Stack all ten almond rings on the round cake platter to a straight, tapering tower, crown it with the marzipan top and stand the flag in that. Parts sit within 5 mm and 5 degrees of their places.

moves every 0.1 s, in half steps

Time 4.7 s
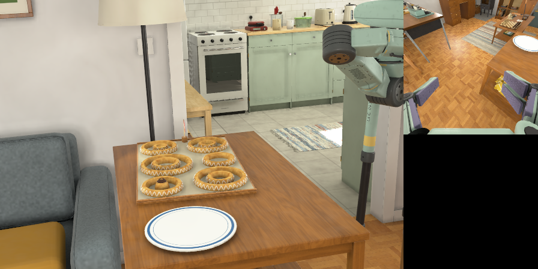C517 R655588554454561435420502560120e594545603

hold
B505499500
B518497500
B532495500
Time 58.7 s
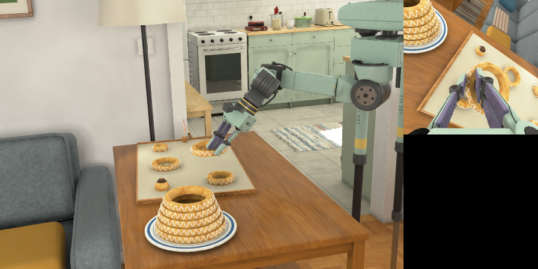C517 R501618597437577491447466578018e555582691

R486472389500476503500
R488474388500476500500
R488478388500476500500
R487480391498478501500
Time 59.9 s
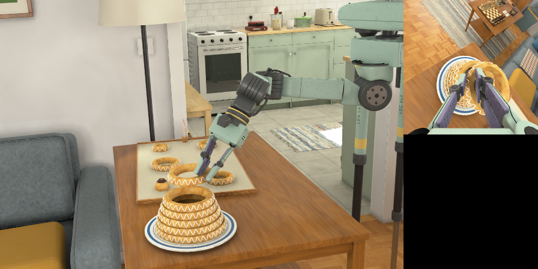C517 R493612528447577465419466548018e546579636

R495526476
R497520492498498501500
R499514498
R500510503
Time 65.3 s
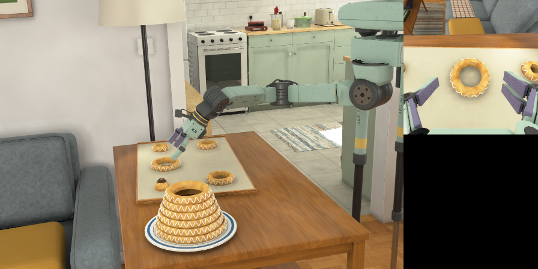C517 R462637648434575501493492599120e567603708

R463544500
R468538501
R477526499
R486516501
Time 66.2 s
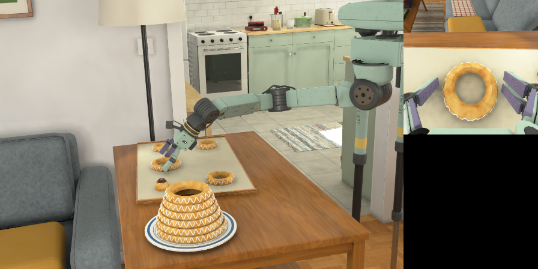C517 R453647648434575500492492599120e565607704

hold
hold
hold
hold
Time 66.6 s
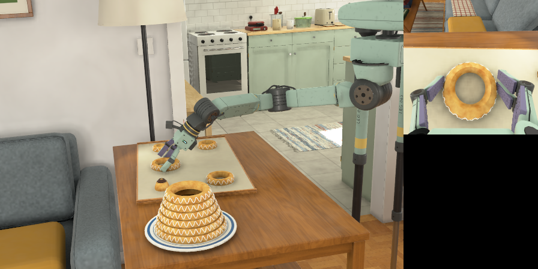C517 R453647648434575501492492599102e565607704

R500498500
R499480498
R501458494
R506438474500496500500
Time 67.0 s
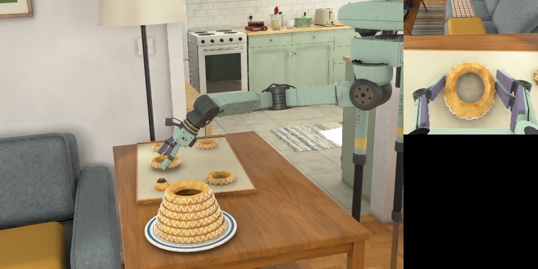C517 R453644647434575501492492599099e564605704

R511430447500492500500
R516436424500488500500
R521446413500486500500
R521452403500486500500
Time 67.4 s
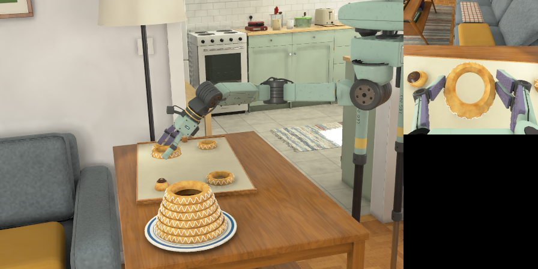C517 R456631635434575496485492599099e560598699

R522458400500484500500
R520464399500482500500
R522468400500482500500
R523468399500482500500
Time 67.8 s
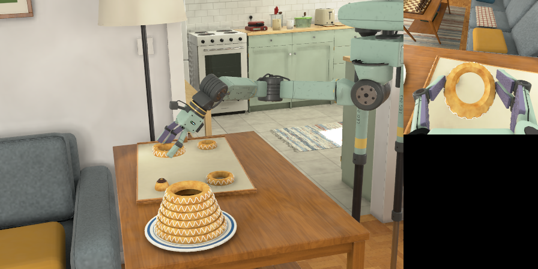C517 R461621611435575487472492596099e554594690

R525470395500482500500
R524474396500482500500
R524476396498480501500
R524476394498480501500
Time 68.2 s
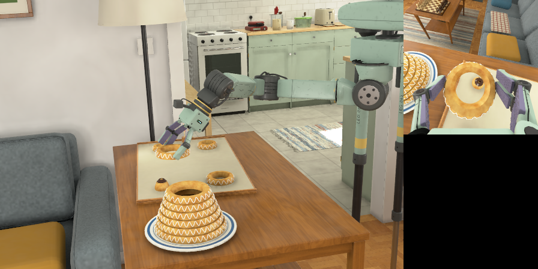C517 R466616592437575480461492592099e549590678

R524478394500482500500
R524480396500482500500
R524482394498482501500
R525488395498482501500
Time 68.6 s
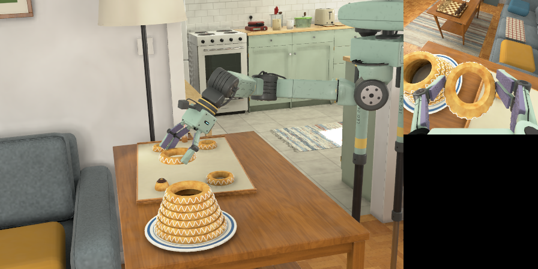C517 R472611566441575470447492585099e546587663

R524492394500482500500
R524496394500484500500
R525500395498486501500
R524508406498488501500
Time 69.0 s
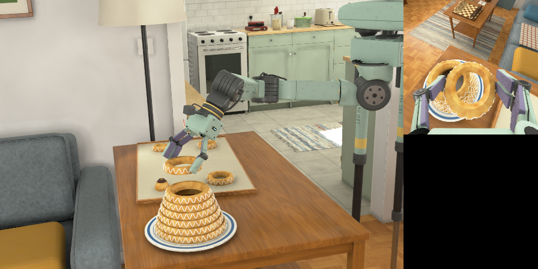C517 R477610543445575463437492578099e545585646

R517516428498492501500
R510522453498494501500
R506524474500496500500
R501520492500498500500
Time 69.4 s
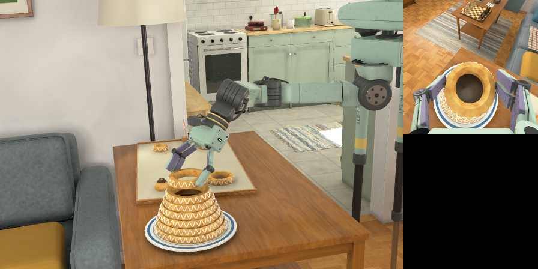C517 R480615531447575460434492575099e545587638

R500516497
R500510500
R500506500
hold
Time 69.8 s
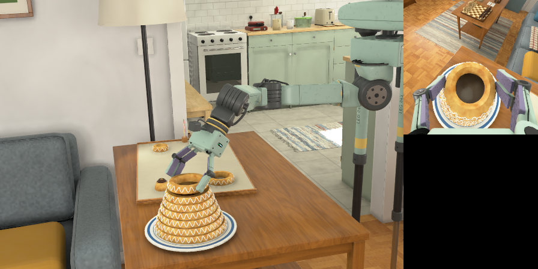C517 R480617531447575460434492574099e545588638

hold
hold
R501504502
R502510503
R501510502
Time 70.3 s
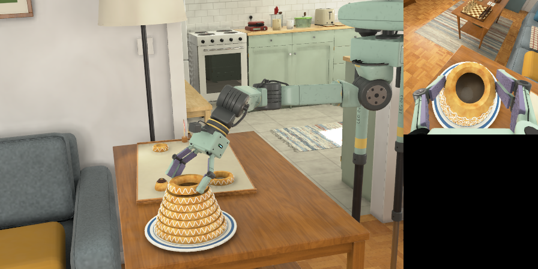C517 R480618531447575460434492574099e545589638

R500506500500500500516
hold
hold
hold
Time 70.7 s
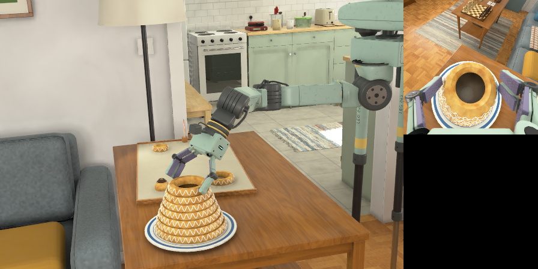C517 R480619531447575460434492574114e545589638

R501496502
R506478505
R515458514
R529454536500502500500
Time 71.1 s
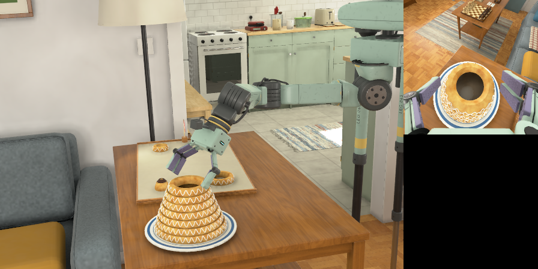C517 R481615533447575460434492574115e545587640

R539464561502504499500
R543484583502508499500
R545500596502510499493
R546512600500510497500
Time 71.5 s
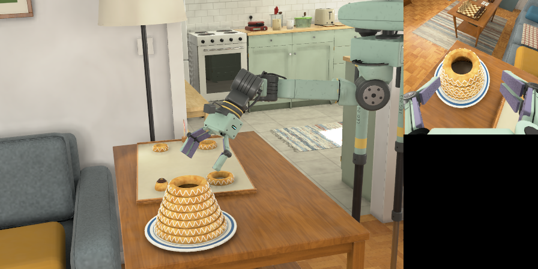C517 R490610549445575463438492578115e545585657

R544516602502510496500
R542520603503512498500
R540524599503512498500
R540528599502512496500
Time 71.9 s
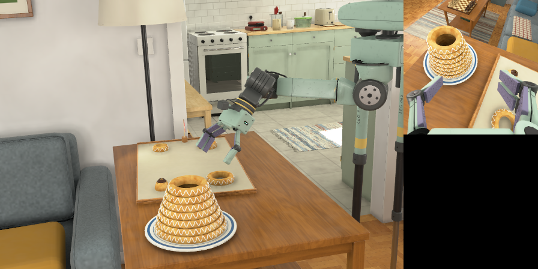C517 R499613568442575468443492582108e549588677

R540532602502512496500
R537534599502512496500
R537538602503512498500
R534540601503512498500
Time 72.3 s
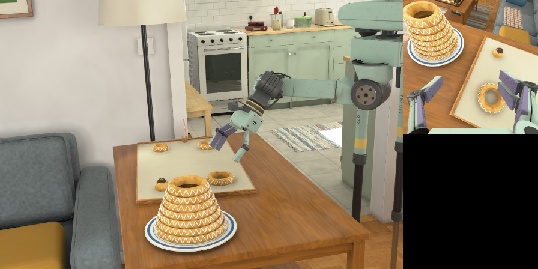C517 R508620592441576474451492587108e557592695

R532544598502512496500
R521546584502510496500
R512546568502506499500
R502540543502504499500
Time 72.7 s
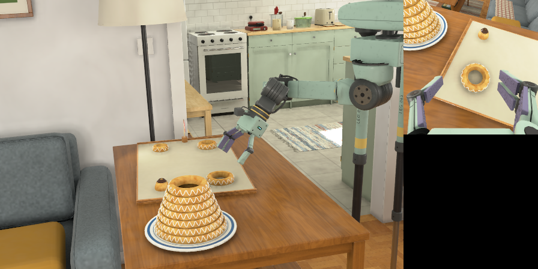C517 R512628608440577478457492590108e568599710

R492530520
R491522504
R490514500
R493508497
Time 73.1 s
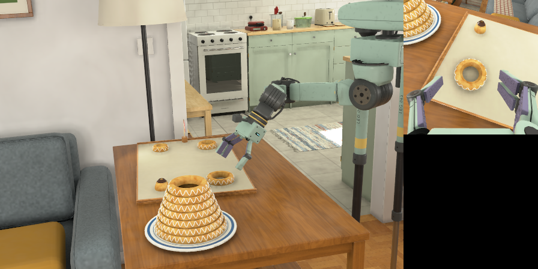C517 R511635612440577479458491590108e570601711

R496506498
hold
hold
hold
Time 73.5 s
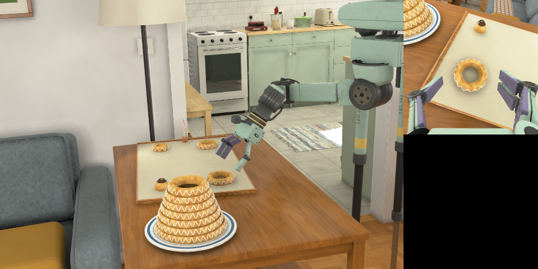C517 R510636612440577480458491590108e570602711

R484518495
R466538487500502500500
R463544487
R470538490
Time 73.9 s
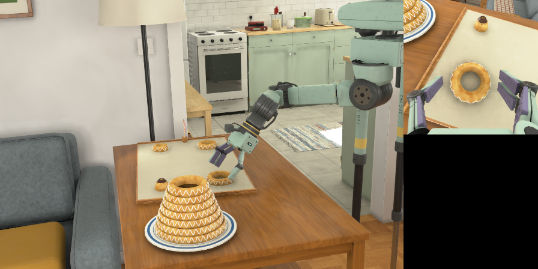C517 R504643610440578480459491591108e568605708

R480526492
R486518495
hold
hold
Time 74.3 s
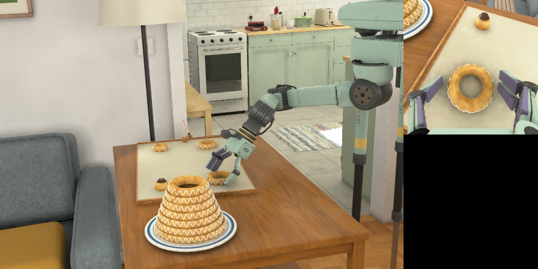C517 R502646609440577480459491591108e567607706

hold
R498500501500500500475
hold
hold
hold
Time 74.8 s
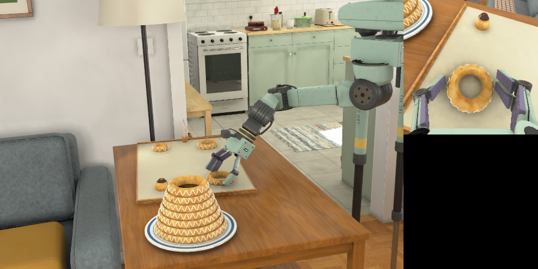C517 R502646609440577480459491591096e567607706

hold
hold
R500502500
hold
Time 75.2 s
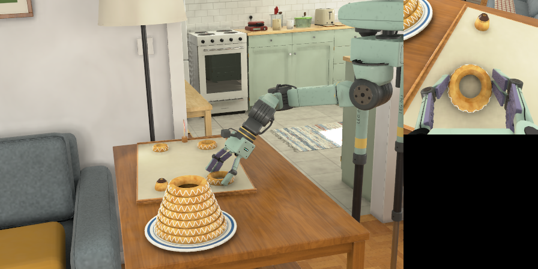C517 R502646609440577480459491591086e567607707

R500490500
R500470500
R496444488500498500500
R493422470500494500500
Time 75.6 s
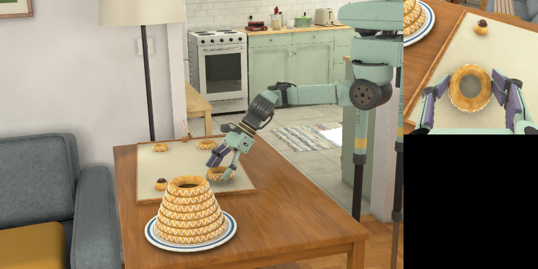C517 R502642609440577480459491591085e566604706

R485416449500492500500
R481418430500490500500
R477428418500490500500
R475438412500488500500
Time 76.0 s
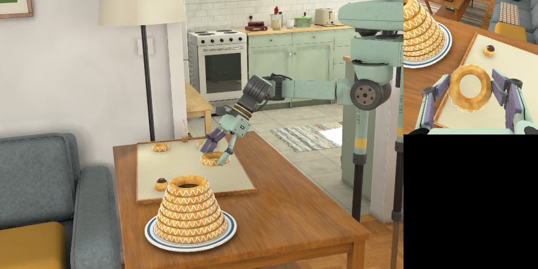C517 R498624597442578476453491588085e557594694

R475442407500488500500
R474448403498488501500
R473452401498486501500
R473458401498486501500
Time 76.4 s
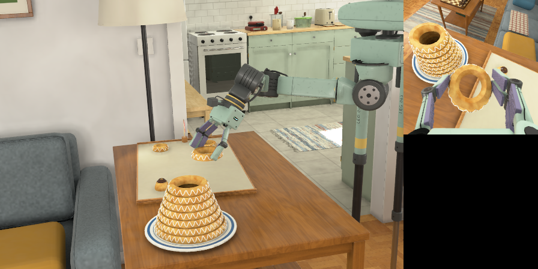C517 R492611574445578471444492583085e549586676

R473464401498488501500
R469468396500488503500
R471476395500488503500
R471484395500488503500
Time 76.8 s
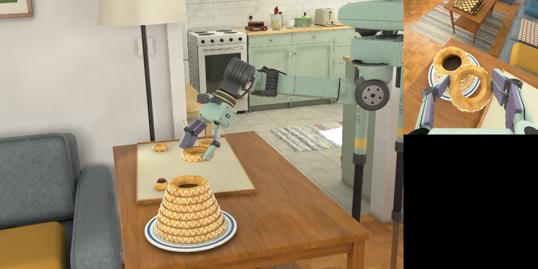C517 R486604551448578466437492577085e545581655

R472498404500490503500
R476514416498492501500
R481526440498494501500
R488532467
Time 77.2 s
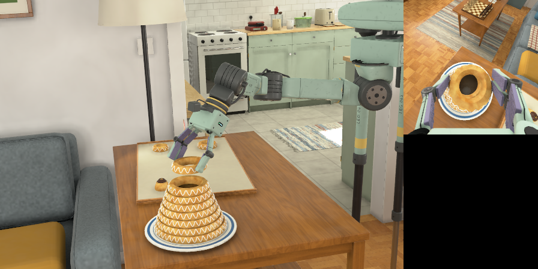C517 R481606533451578462432492573085e546581637

R495530486500498503500
R498524497
R497516500
R498510501
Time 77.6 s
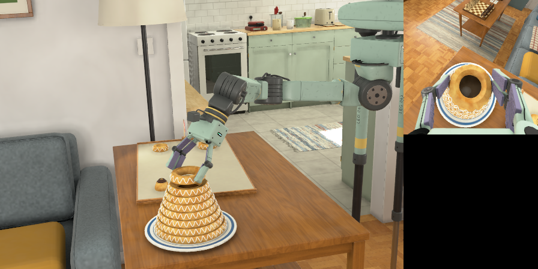C517 R480611531450578462431491572085e546584636

R500506500
hold
hold
hold
R500504503
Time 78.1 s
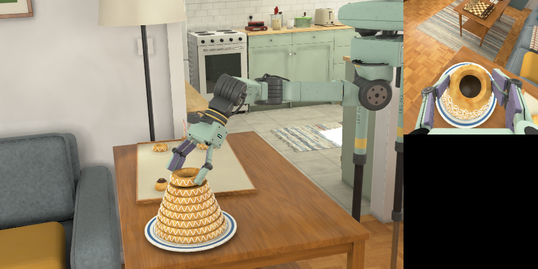C517 R480612531450578462431491572085e546584636

R500508503
R500510503
R498506501
R498504501
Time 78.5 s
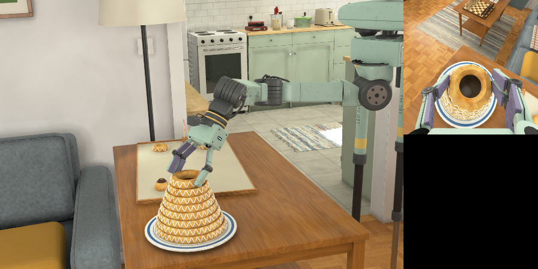C517 R480614532450578462431491572085e546585636

R500502500500500500516
hold
hold
hold
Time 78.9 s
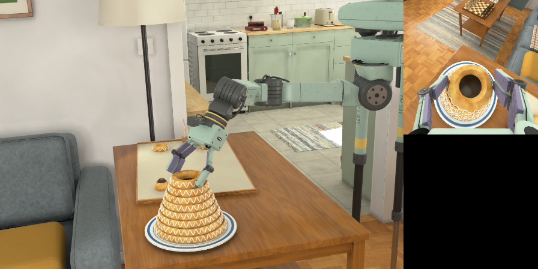C517 R480614532450578462431491572096e546585636

hold
hold
R501496502
R508476504
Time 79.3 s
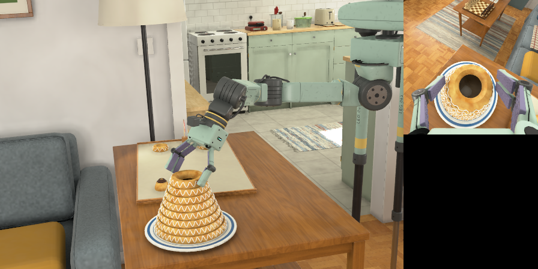C517 R480614532450578462431491572101e546585637

R515452514
R527440540500504500500
R532444571500510500500
R530462592500514500500
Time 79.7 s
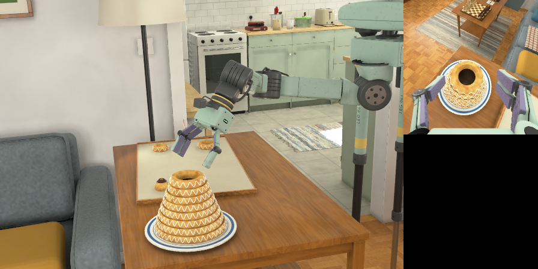C517 R485603540448577463434491575101e545580645

R529478605502514499493e503496592
R527490612502516499500
R524498611502516499500
R522504612500518497500
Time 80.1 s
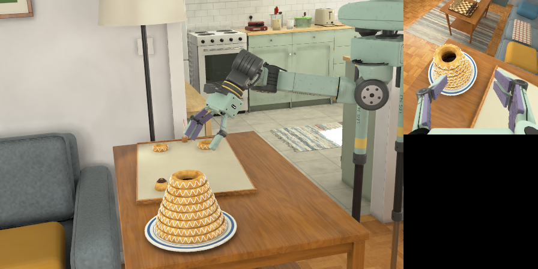C517 R490599560444577469442491581094e547579665

R523508614500520497500
R522510615502520499500
R521512614502520499500
R520514616502522499500
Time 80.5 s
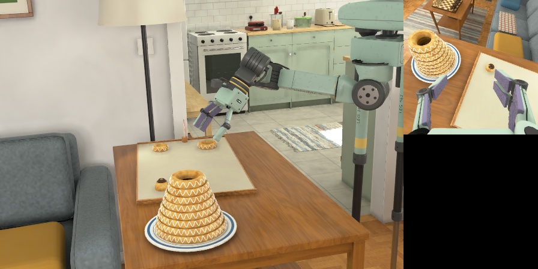C517 R495601584441577477453491588094e553581685

R518516613502522499500
R519518615502522499500
R517520616502522499500
R516520614500522500500
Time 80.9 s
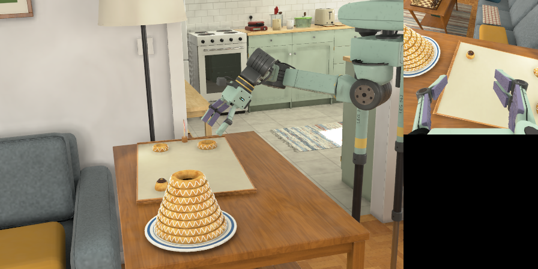C517 R500604612437577488470490595094e563583702

R515522613499522498500
R516524614502522499500
R515526613502522499500
R513526609502522499500
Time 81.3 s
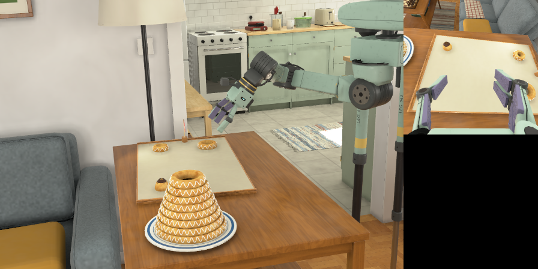C517 R503609636436577498485491598094e576588717

R511528611502522499500
R510528609500520500500
R508530610500518500500
R507534611502518499500
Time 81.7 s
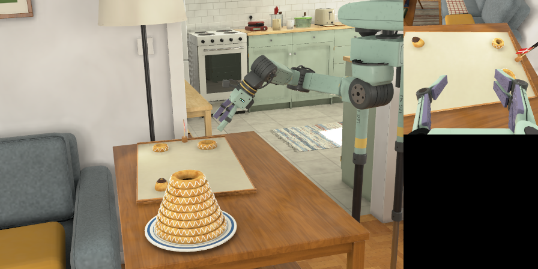C517 R505616660436577507500491600094e592594728

R506536607502518499500
R500540606500518500500
R496544604500516500500
R490546591500514500500
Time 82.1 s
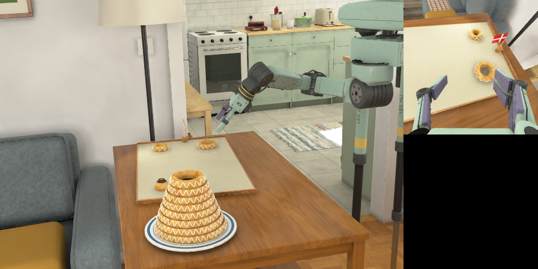C517 R506624683438577515512491599094e606601734

R485546575502512499500
R484540549503508500500
R482530526501504502500
R485520511500502500500
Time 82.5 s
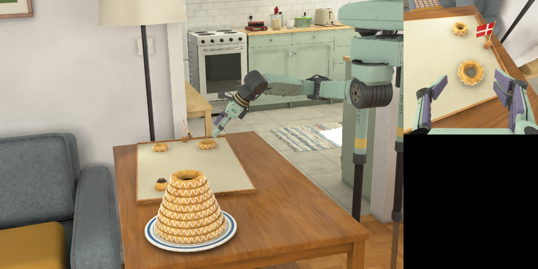C517 R502633695439577519518490598094e611606735

R489514505
R494510502
R496506501
R497502500
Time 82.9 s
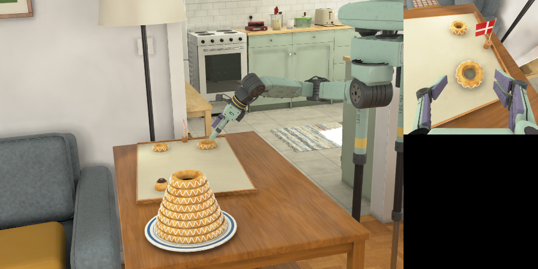C517 R501635696439577520519490598094e610607735

hold
hold
R482518503
R467538506
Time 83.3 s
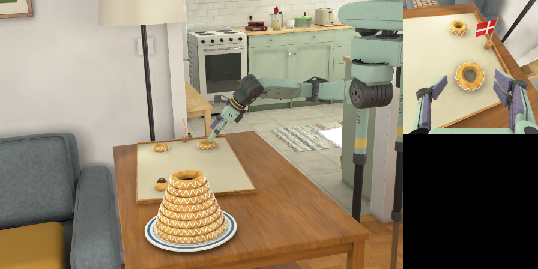C517 R498638696439577520519490598094e609608734

R463544507
R470536510501502502500
R480524507
R488516504
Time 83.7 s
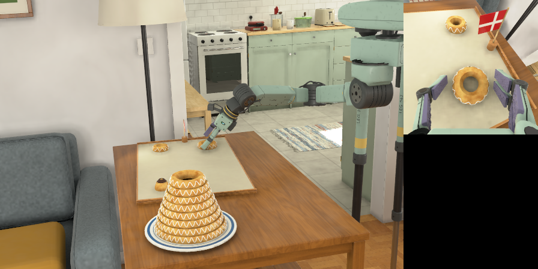C517 R492644697439577520520490597094e606611732

R494508502
hold
R500500500
R500500500500500500475
hold
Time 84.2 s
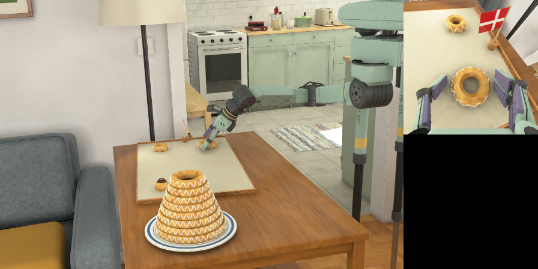C517 R492646698439576520520490598093e605612732

hold
hold
hold
hold
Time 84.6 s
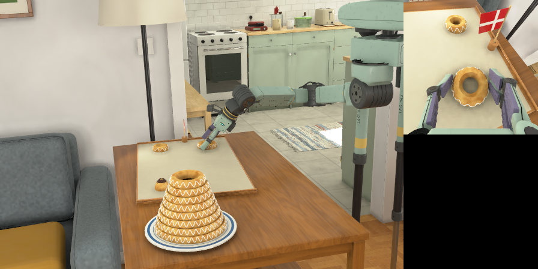C517 R492645698439576520520490598074e605612732

R500498500
R500480500
R499458496500498500500
R498436474500494500500
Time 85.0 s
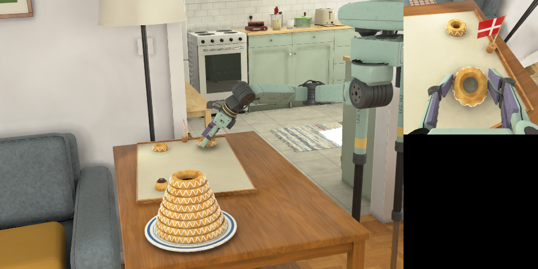C517 R492642698439576520520490598072e605609732

R495424449500490500500
R493428426500488500500
R494440413500488500500
R494448406500486500500
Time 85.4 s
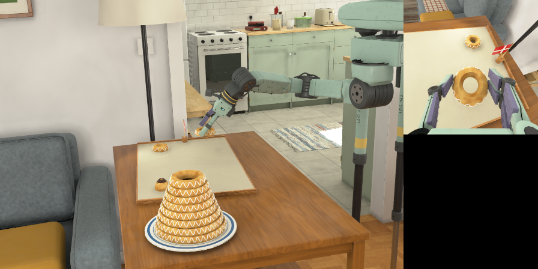C517 R491626683437576515511490599072e596601730

R493452399500484500500
R493458399500484500500
R493462394500482500500
R492464397498482501500
